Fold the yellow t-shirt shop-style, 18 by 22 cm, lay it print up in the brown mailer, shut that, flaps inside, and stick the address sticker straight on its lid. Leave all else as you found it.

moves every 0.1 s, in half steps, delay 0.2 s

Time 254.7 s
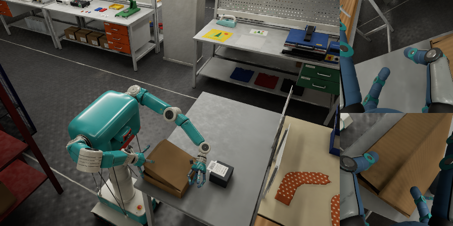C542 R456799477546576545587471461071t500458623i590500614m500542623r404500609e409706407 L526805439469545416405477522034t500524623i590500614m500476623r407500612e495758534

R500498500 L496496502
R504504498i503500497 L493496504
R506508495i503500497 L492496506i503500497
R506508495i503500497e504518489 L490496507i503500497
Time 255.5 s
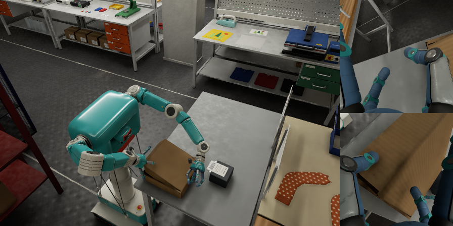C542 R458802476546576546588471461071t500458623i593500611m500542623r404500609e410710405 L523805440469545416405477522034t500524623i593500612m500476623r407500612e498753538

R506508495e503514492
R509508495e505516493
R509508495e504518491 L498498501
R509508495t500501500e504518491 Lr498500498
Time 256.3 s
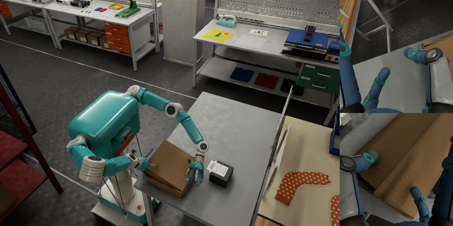C542 R461806473545576546588471461072t500457623i593500611m500542623r404500609e411715402 L523805441469545416405477522034t500524623i593500611m500476623r407500612e498752538

R505500497e502510495 L496498502500500500500r496500496
R504500498t500504500e500506496 Lr495500495
Re501506497 Lr494500494
Rt500505499 L498498501r493500494
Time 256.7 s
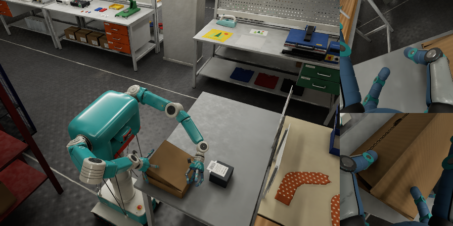C542 R462806473545576546588471461073t500456623i593500611m500542623r404500609e411717401 L523805441469545416405478523034t500524623i593500611m500476623r407500611e498752538

Lr493500494
Rt500506499
hold
hold
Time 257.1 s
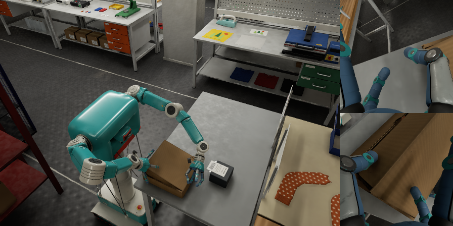C542 R462806473545576546588471461072t500457623i593500611m500542623r404500609e411717401 L523804441469545416405478523034t500524623i593500611m500476623r404500608e498752538

R504496498t500506500 L495500503
R505496497e499504498 Lr496500495
R507496496e498504496 L493500504
R507496496e498504496
Rt500506500e500508496 Lr497500497
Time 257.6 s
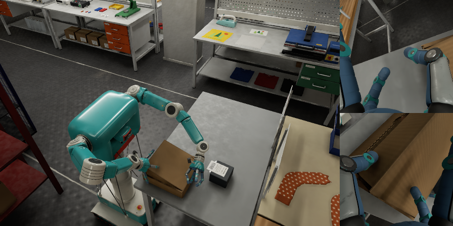C542 R463806473545576546588471461071t500457623i593500611m500542623r404500609e411717401 L523805441469545416405478523034t500524623i593500611m500476623r404500609e498752538

Lr498500497
hold
Rt500507499 Lr497500497
Lr497500497
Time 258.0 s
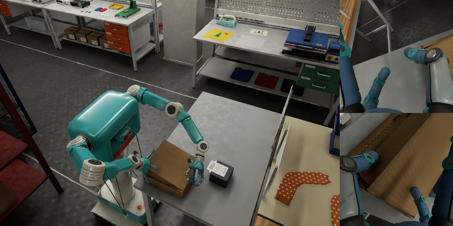C542 R463806472545576546588471461071t500457624i594500611m500542623r404500609e411718400 L523805441469545416405478523034t500524623i593500611m500476623r405500609e498751538

R502498499
R502502499 Lr497500496
R502506499e502516495 Lr497500496
R502512499e504526489 Lr496500495
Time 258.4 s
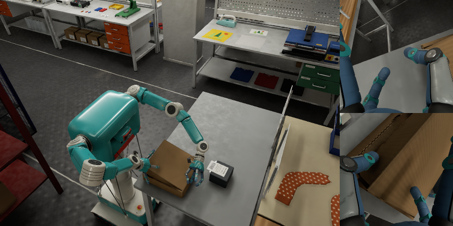C542 R463807472545576546588471461070t500459623i594500611m500542623r404500609e411719400 L523805441469546416405478523034t500524623i593500611m500476623r405500610e498751538

R502514499i503500497e503530487 Lr497500495
R502514499e503530487 Lr496500495
R500512500498502501500e501528488 Lr496500495
R498510501 L496498500r496500494
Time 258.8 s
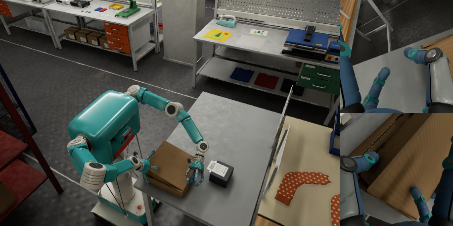C542 R463810473545576546588472462070t500459623i594500611m500542623r404500609e412724398 L523805441469546416405478523034t500524623i593500611m500476623r405500610e498751538

R496508502501502502500 Lr496500494
R491504505502500504500 L497498499r496500493
R486500507503500505500m500498501 L499498498r495500492
R484500508505500509500t500505499i503500498 L499498498r494500492
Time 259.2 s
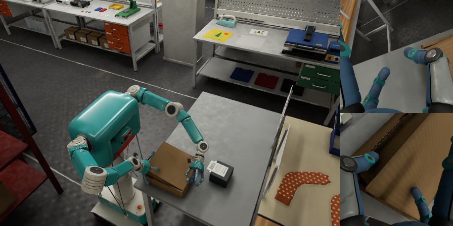C542 R462811473545577546588472461072t500459623i594500611m500544623r404500609e411727396 L523805441469545416405478523034t500524623i594500611m500476623r405500610e498752538

R487502509507500514500t500509499i501500499m500485499r501500501 Li503500497r494500491
R490506507508500516500t500515496i499500501m500471494r503500503 Lr493500490
R496506505511500517500t500519494i495500504m500465490r506500505 Lr493500489
R498508501511500517500t500510497i495500504m500480495r506500505 Lr493500489
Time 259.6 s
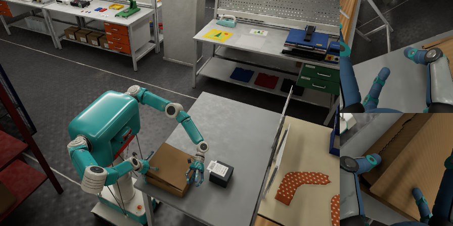C542 R460812474540578549589479460065t500465623i595500610m500543623r404500609e413724398 L523805441469545417405477523034t500524623i594500611m500476623r402500607e498752538

R500508500510500515500t500511498i495500504m500489498r506500504 Lr493500489
R502508499508500516500t500508499i495500504m500500502r505500504 Lr494500489
R502506499507500514500t500505500i494500504m500504503r506500504 Lr494500490
R504504500505500509500t500502500i496500502m500506503r505500503 Lr495500491
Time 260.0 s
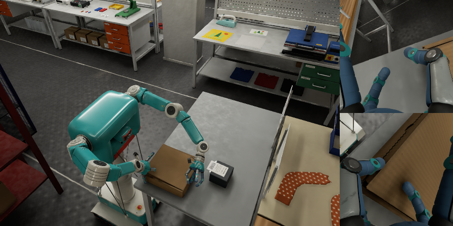C542 R459814475531578555591493459038t500471622i590500614m500522618r411500615e416719404 L523805440469545416405478523034t500524623i593500611m500476623r399500604e498752538

R502504499504500507500t500502500i500500499m500505503r501500501 Lr495500492
R502504499t500503500i500500499r499500499 Lr496500492
R501504502501500502500t500500501i501500499m500508502 Lr496500493
R498502501501500502500t500487501i502500499m500515502r495500496 Lr497500493
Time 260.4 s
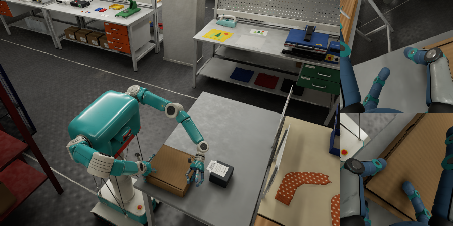C542 R459815474525578557591501459038t500473622i585500617m500524621r415500617e420715409 L523805441469545416405478523034t500524623i593500611m500476623r398500602e498752538

Ri504500498m500515502r492500494 Lr497500494
Rt500493500i510500493m500510502r487500490 Lr498500494
Rt500494500m500514502r490500492 Lr498500495
Ri506500495m500514502r494500495 Lr498500495
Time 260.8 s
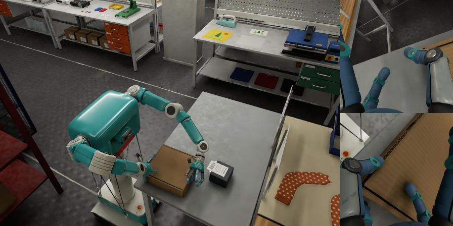C542 R460816474524578558591502459057t500463623i589500615m500532622r412500615e420715410 L523805441469545416405478523034t500524623i593500611m500476623r398500602e498752538

Rm500515501r497500497 Lr499500496
Rt500503500m500503501 L498496501t500497500m500503500r501500499
R496488497501502502500t500512500m500490501r499500499 L502482499499496503500t500493497i502500498m500510496r505500505
R495472494t500512500m500488500 L507464496500492504500t500481491i500500499m500526487r507500507
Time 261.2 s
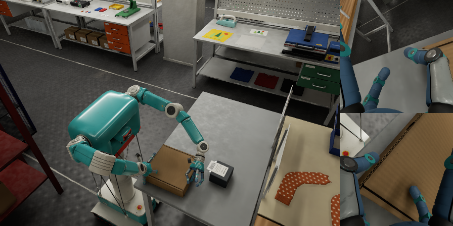C542 R460816474525578558591501459070t500459623i595500610m500542623r405500610e420715410 L523805441469546417405478523034t500524623i593500611m500476623r398500602e498752538

R494458492501504502500t500513500m500488500 L510450497501490506500t500473483i498500502m500536474r508500507
R494454488502504504500t500513500m500487500 L508450498500488509500t500479487i496500503m500528480r508500506
R496462484503506505500t500513500m500487500 L508460503500482513500t500513507i506500495m500482510r497500497
R498470483503508505500t500512500m500487500 L505474506501476520500t500514508i506500495r495500496
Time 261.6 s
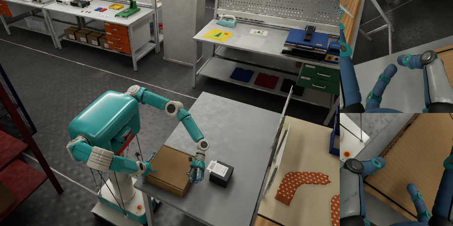C542 R459810472525578558590503457045t500473623i595500610m500531624r405500610e417706414 L525798440472545415405474518000t500506615i591500613m500498613r408500613e499746539

R501476479504510507500t500506499m500490499 L504484512502472521500t500513506r494500495
R502480477504510507500t500504499m500493499e487484505 L501486515502470521500
R504482478505508506500t500503499m500496498e485494488 L501486520500470522500r496500497
R506482477505510504500t500510495i500500499m500487493r501500500e481500480 L504486521500470522500
